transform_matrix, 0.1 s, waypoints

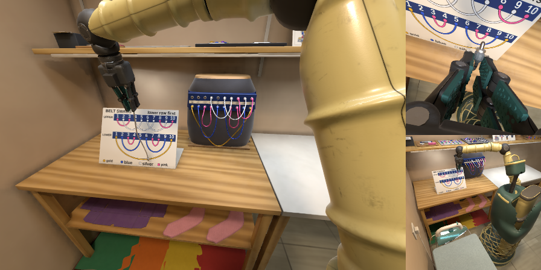R 705 173 1142, 26 -8 -96, -26 -97 1, 12. Head -9 28. Camera 140 -14 1290, 87 -14 -47, -16 -99 0
matrix: 0.928 -0.262 0.264 0.705 -0.250 -0.965 -0.077 0.173 0.275 0.005 -0.961 1.142; gripper: 0.012
head: -0.157 0.489

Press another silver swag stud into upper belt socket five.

matrix: 0.929 -0.257 0.267 0.705 -0.244 -0.966 -0.081 0.173 0.279 0.010 -0.960 1.141; gripper: 0.000
head: -0.146 0.500
